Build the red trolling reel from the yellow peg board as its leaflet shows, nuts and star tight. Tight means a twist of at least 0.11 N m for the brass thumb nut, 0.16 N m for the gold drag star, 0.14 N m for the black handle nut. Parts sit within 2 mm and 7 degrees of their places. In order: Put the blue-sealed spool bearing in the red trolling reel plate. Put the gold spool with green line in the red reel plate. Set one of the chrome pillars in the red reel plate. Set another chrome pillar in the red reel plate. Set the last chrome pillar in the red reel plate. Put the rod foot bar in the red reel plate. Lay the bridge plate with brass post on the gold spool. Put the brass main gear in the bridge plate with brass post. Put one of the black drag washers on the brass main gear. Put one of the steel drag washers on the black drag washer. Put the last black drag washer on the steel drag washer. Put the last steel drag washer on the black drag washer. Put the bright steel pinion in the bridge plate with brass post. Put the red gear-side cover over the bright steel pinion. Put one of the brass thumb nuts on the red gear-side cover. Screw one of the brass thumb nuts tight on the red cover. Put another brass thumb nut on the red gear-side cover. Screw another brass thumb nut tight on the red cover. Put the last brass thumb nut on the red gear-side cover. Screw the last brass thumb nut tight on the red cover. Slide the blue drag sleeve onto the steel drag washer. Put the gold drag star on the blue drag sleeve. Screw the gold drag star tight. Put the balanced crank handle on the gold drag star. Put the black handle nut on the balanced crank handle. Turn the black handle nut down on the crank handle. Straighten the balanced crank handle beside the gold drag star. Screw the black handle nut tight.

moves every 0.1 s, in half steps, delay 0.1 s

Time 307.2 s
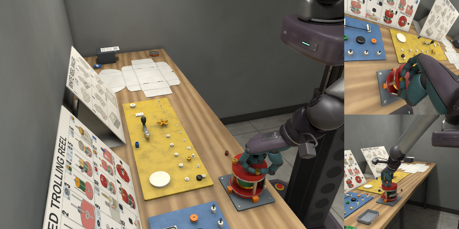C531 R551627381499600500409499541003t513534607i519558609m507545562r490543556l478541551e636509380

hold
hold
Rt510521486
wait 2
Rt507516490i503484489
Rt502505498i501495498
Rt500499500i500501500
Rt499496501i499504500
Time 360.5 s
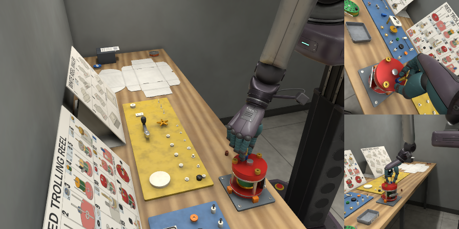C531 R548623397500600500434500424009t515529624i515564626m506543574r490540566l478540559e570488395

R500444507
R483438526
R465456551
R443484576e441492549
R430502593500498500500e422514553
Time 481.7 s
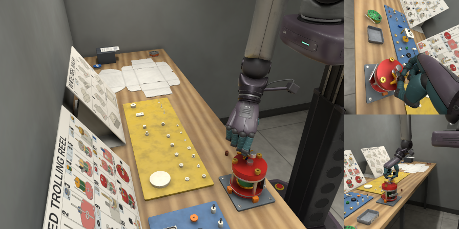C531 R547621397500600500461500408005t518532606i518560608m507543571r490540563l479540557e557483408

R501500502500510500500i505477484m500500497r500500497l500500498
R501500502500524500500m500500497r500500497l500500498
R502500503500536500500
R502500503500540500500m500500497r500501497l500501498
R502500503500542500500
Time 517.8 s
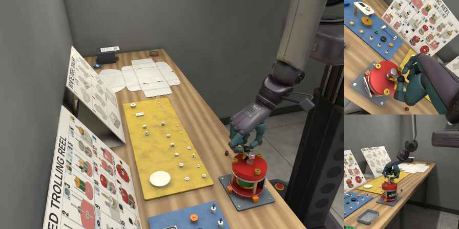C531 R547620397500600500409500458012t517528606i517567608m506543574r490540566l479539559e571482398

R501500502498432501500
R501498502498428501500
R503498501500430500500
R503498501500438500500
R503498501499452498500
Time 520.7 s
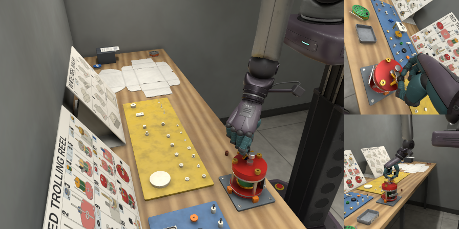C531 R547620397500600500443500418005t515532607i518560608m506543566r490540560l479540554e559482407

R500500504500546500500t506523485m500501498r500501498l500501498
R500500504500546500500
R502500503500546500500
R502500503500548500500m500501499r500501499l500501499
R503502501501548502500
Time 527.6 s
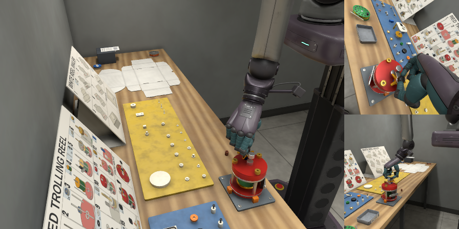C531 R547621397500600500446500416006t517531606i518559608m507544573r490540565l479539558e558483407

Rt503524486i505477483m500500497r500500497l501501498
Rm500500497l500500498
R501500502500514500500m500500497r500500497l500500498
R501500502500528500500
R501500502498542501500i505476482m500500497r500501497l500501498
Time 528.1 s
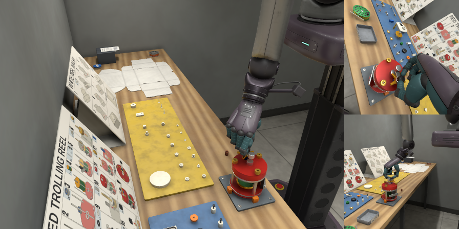C531 R547620397500600500445500416005t518532607i518560609m507544568r490540560l479540554e559483407

R499500503498548501500e534504468
R499500503498550501500m500500497r500501498l500501498
R500500504500550500500
R500500504500550500500
R500500504500548500500m500501498r500501499l500501499
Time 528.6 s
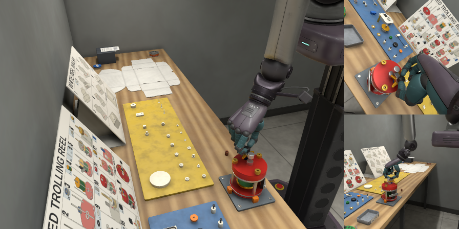C531 R547620397500600499422500437005t515532607i519560609m507544564r490541557l478541552e565483402

R501500502500540500500
R501500502500530500500
R499500503500524500500
R499500503500520500500
R499500503501518502500t509523484r500501499
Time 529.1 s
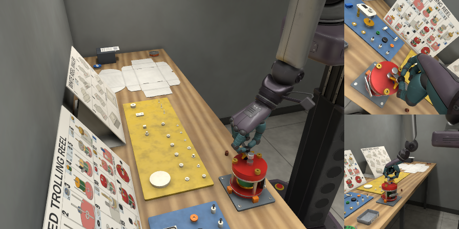C531 R547620397500600499408500460005t513532607i519560609m507545562r490542556l478542551e571482398

R499500503501518502500
R499502503500518500500i505477483
R499502503500518500500
R501500502500518500500
R501500502500516500500
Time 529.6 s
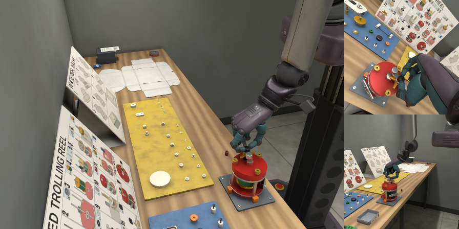C531 R547620397500600500404500471005t515532607i518560609m507545562r490543556l478542551e574482396

R501500502500516500500
R501500502500516500500
R501500502500514500500
hold
hold
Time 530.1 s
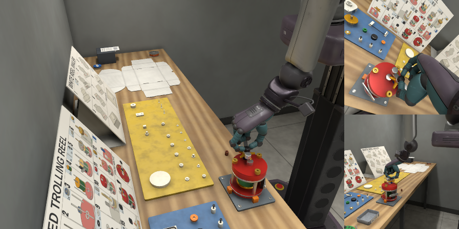C531 R548620397500600500402500481005t515532607i518560609m507545562r490543556l478542551e577482395

hold
hold
Rt505514492i503486492
Rt500501499i500498499
Rt499498500i499502500
Rt499495501i497504500
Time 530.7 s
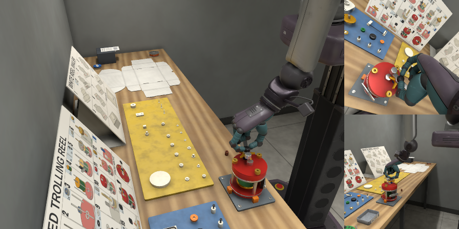C531 R547620398500600500401500483005t515532607i520560609m507545562r490543556l478542551e577482395

Rt501493501i499507499m500499502r500499502l500499501
Rt502494501i499506499m500499507r500498504l500498504
Rt503500499i500503499m500499508r500497504l501497504
Rm500499507r500499505l501499505
Ri500499500m500500505
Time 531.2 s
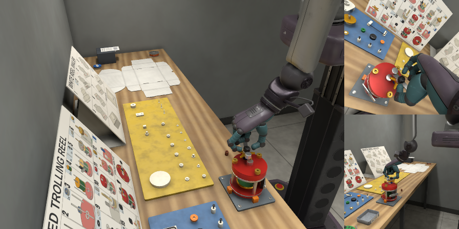C531 R547620397500600500401500483015t516525608i517567608m507544569r490541559l478540554e577482394

Rt500501499r500500502l500500502
Rr500500502l500500502
Rm500500501r500500502
Rr500500502
Rr500500502l501500501
Rt500497500i500503500
R501490502l500500501
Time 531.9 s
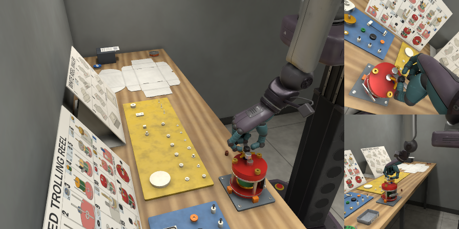C531 R547620397500600500401500483012t517528606i517566608m507543574r490540565l479539559e577482394

R501482502
R502472503
R502470503
R502464511500504500500
R502462520500510500500
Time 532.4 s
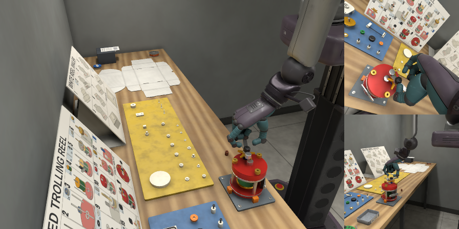C531 R547616398500600500401500484017t517525606i517569608m507543574r490540566l478539559e579478396

R506466538500522500500
R509474558500532500500
R511484568500540500500
R509494569500540500500
R506514550500530500500
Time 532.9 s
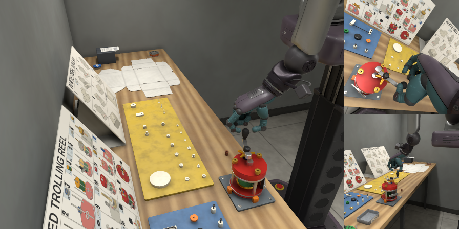C531 R549611407500600500400500502017t517525606i517569608m507543574r490540566l478539559e581472399

R503530528
R503530512
R502518503
hold
hold
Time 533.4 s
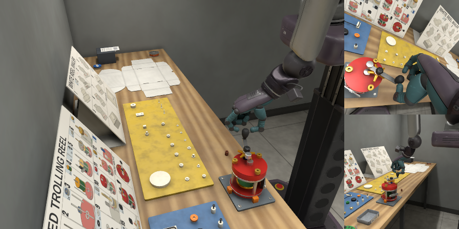C531 R549615411500600500401500512017t517525606i517569608m507543574r490540566l478539559e579477397

hold
Rt500505500i500495500
hold
Ri500495500
Ri501495500
Rt500499500i501495500
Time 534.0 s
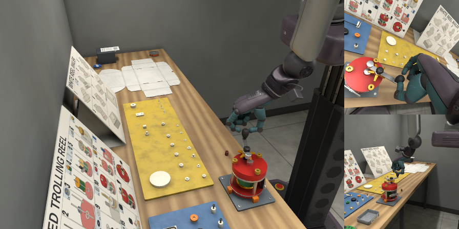C531 R549615411500600500401500512010t517529606i518564608m507543574r490540566l478539559e579477397

Rt500496500i501495500
Ri500495500
Rt500503499i500497498
Rt501509497i501494496m500500497r500500497l501500498
Rt501513495i502490493
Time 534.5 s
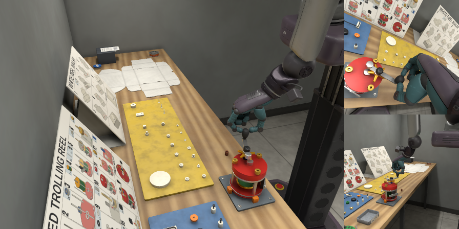C531 R549615411500600500401500512008t517528606i518560608m507543574r490540565l478539559e579477397

Rt501510496i502490494m500500497r500500497l501500497
Rt501511496i502488494m500500497r500500497
Rm500500497l500500498
Ri503487493m500500497r500500497l500500498
hold
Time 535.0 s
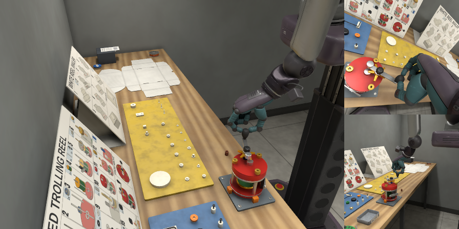C531 R549615411500600500401500512007t517531607i518561609m507544569r491540561l479539555e579477397

Rm500500497r500500497l500501498
hold
Rm500500497r499501498l500501498
hold
R496502500500492500500
R491502501500482500500m500501499r500501499l500501499
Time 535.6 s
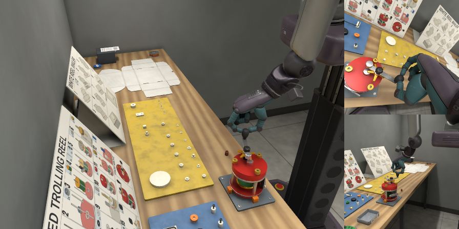C531 R549615411500600500401500512007t518531607i520561609m507544564r490541557l478541552e579477397

R488502500500476500500
R487502501501472502500
R484502500499472503500t500510494m500501499r500502499l500500499
R481502500498472501500
R478502499498472501500
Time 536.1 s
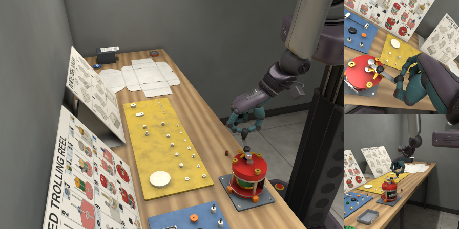C531 R548615411500600500400500497007t519530607i520560609m507545563r490542556l478542551e575477399

R478502499500472500500
R477502497501472502500e477506512
R480502498500474500500e478506511
R487502498498480501500e484506508
R493502500e489506504
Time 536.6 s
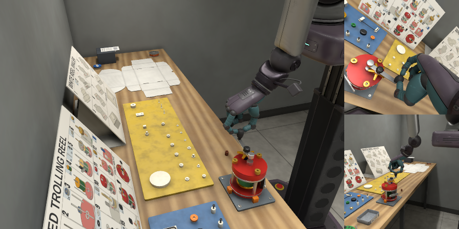C531 R545615411500600500402500478008t518530607i520560609m507545562r490543556l478542551e569477402

Re494506501
hold
hold
R493502500500494500500
R490502499500488500500
R489502497500484500500t500511494i500489494
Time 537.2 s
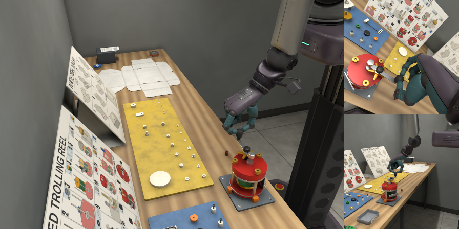C531 R544615411500600500404500473008t519530607i520560609m507545562r490543556l478542551e568478403

R486502497501484502500
R486502497499484503500
R485502498499484503500
hold
hold
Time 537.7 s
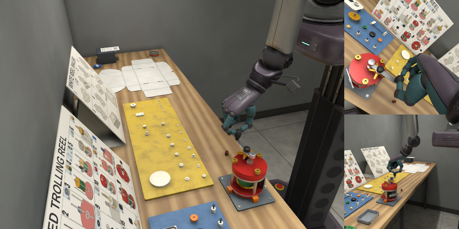C531 R543615410500600500408500462008t518530607i518560609m507545562r490543556l478542551e565478405

hold
hold
R497502502500506500500t500509495i501491495
R499502503500510500500t500503499i500497499
R499502503500512500500t500499500i500501500
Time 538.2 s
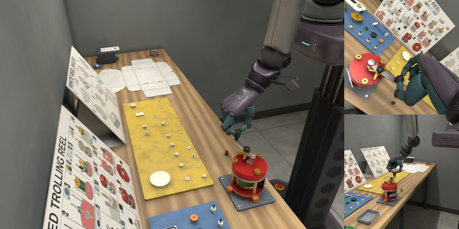C531 R543615410500600500408500460008t518530608i518560608m507545562r490543556l478542551e564478406

R500502504500512500500t500496501i500503500
Rt500494500i500506500
Rt499491501i499510500m500499505r500498504l501499504
Rt499494499i499507499m500498507l500499503
R503498501t499500498m500498507r500498507l501498506
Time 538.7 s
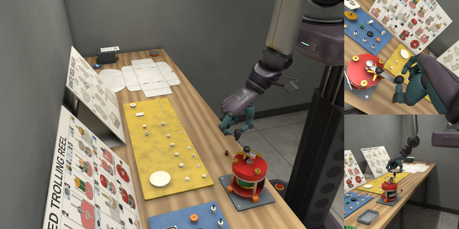C531 R542615411500600500406500466019t517522608i518568608m507545565r490542558l478541553e566478404

R503492501m500500506r500499504l500499503
R503484501t500503499m500500505r500500504l500500503
R502474503r500500502l500500502
R502468503r500500502
R502472503r500500502
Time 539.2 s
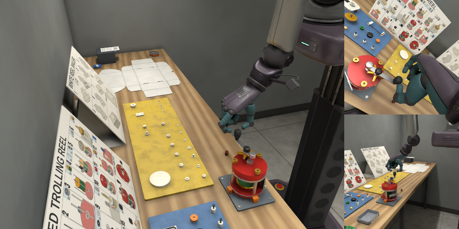C531 R543612410500600500406500466018t517524606i517570608m507543574r490541564l478540558e567476405

R501478502l501500501
Rr500499501
hold
Rl500500501
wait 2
R503490498498494501500t500502500i500498500
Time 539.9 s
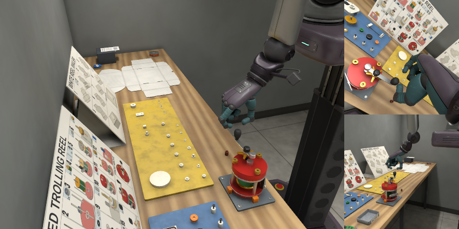C531 R543609410500600500406500466017t517524606i517570608m507543574r490540566l479539560e569471407

R505484492498484501500t501508498i501492497m500500498r500501498l500500498
R509490483500468500500t500503499i500497499m499500500r500501500l501500500
R511506475500454500500t501509497i502492497m500500498r500500498l500500498
R514520468500442500500t500499501i500499501m500500501r500500501l500500501
R515526463500436500500t501504499i501494499m500500499r500500498l500500499
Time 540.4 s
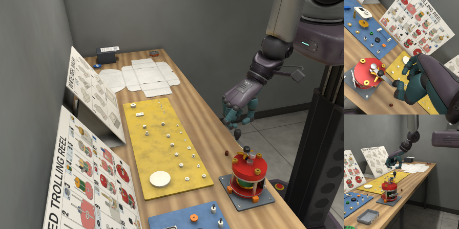C531 R544608407500600500414500449006t518532604i518562605m506543572r490540565l479539558e568470410

R517528462498432501500t500496502i499504502m500500502r500500502l500500501
R517528462498432501500r500500501
R516530465497436499500i499505502e465532504
R514532468499444498500
R509536480500460500500
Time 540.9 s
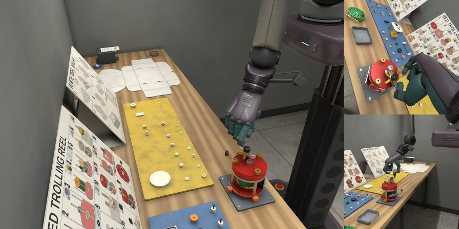C531 R547615399500600500446500416011t518529606i518566608m506543574r490540566l478539559e560476411

R507536491
R503526498t500499500
R503514501
hold
hold
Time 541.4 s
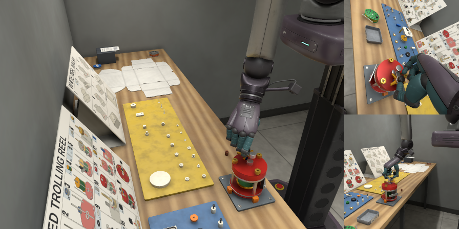C531 R547620397500600500458500409012t518528606i518566608m506543574r490540566l478539559e556482409

hold
Rt500505500i501495500
hold
Ri501495500
Rt500498500i500495500
Ri500499500
Rt500508496i501492495m500500498r500500499l501500499
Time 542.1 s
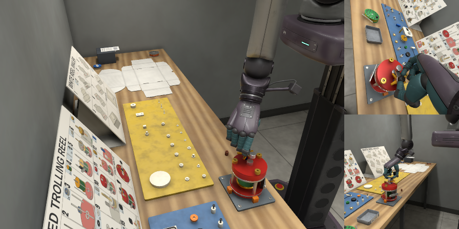C531 R547620397500600500458500409007t518530607i518560608m506543574r490540566l478539559e556483409

Rt501518491i503485489m500500497r500500497l501500497
Rt503523487i505480485m500500497
Rt502520489i504481487m500500497r500500497l501500497
Ri504480488m500500497r500500497l500500498
R501500502500502500500t502516492i504484491m500500497l500500498
R499500503500514500500t502513493i503486492m500500497r500500497l500500498
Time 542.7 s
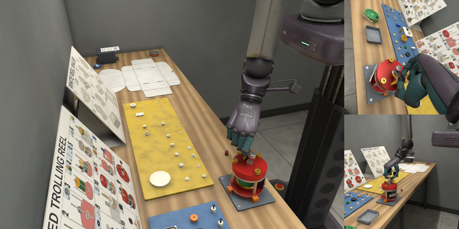C531 R548620397500600500458500409005t517532607i518560608m507543570r490540562l479539556e556482409

R499500503500528500500t502515492i504484490m500500497l500501498
R499500503500540500500t502518490i504482488m500500497r500501497l500501498
R501500502500546500500t502520488i504480486m500500497l500501498
R499500503500546500500t504522486i505478484l500501498
R499500503498546501500t505523485i505477483m500501498r499501499
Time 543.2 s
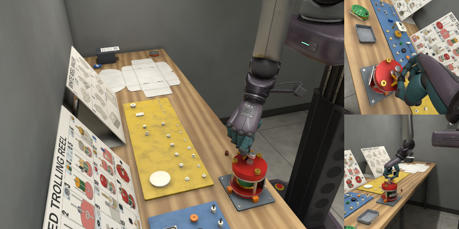C531 R548620397500600500442500419005t516532607i518560608m507543565r491541558l479541552e559482407

R500500504498546501500l500501499
R500500504500546500500m500501499r499501499
R502500503500534500500
hold
hold
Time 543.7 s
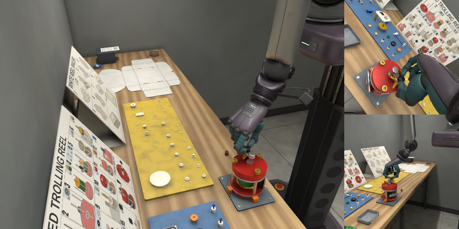C531 R547620397500600500420500440005t515532607i519560608m507545563r490542556l478542551e565483402

hold
hold
Rt505518490i503482489r500501500
Rt502507497i501493497
Rt500499500i500501500r500499500
Rt500496500i499503500r500499500
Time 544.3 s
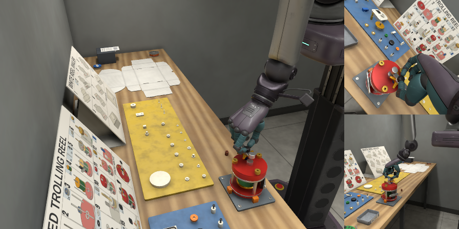C531 R547620397500600500418500443005t515532607i519560608m507545563r490543556l478542551e565482401

Rt500494500i499505500
Rt502494500i499506499m500499505r500500503l500498504
R501500502t502498499i499504499m500498507r500499504l500499503
Rt502501500i500501500m500499508r500499507l501498506
Rt501502500m500500506l501500503
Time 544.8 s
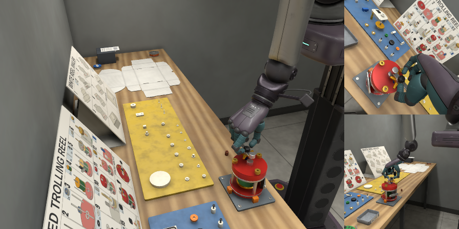C531 R547620397500600500418500443014t516526607i518566608m507543567r490541559l478540554e565483401

Rm500501504r500500504l500500503
Rr500500502l500500502
Rm500500501r500500502
hold
Rl501500501
hold
R501482502t499490500i498512499l500499501
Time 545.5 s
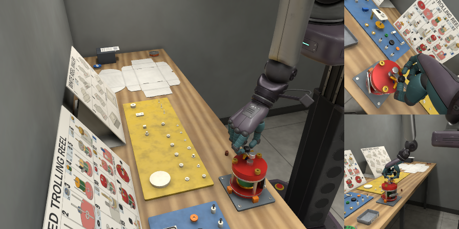C531 R547621397500600500418500443012t517528607i518566608m507543574r490540566l479540559e565483401

R501454502t498484509i497521513
R503426505t499477516i498530517
R504408511t500470514i499526512
R510400524i501514503
R516396539i500507499
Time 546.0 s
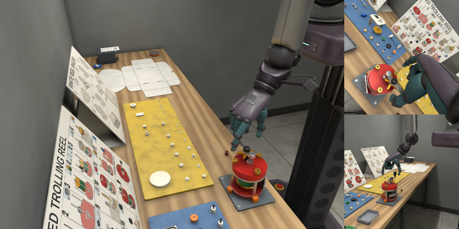C531 R548609398500600500418499443061t516496624i515601624m507543574r490540566l478539560e569473406

R523402554t499495499e553402578
R528414562
R525436557
R520464544
R512486528
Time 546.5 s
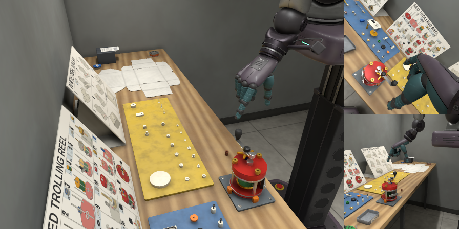C531 R552591408499600500418499443072t515488623i515606624m507543574r490540566l478539560e579453421

R507496515
hold
hold
hold
hold
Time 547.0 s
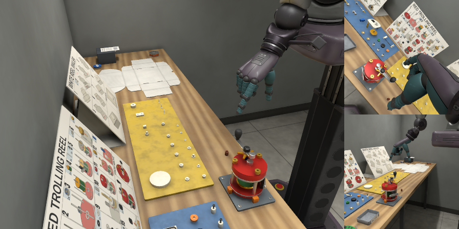C531 R553590411500600500418500443072t515488623i515606624m507543574r490540566l478539560e580452424

hold
hold
hold
hold
hold
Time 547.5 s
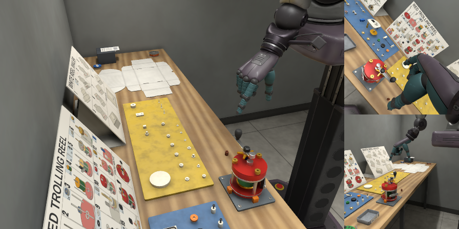C531 R553590410500600500418500443072t515488623i515606624m507543574r490540566l478539560e580452424

hold
hold
hold
hold
hold
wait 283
done
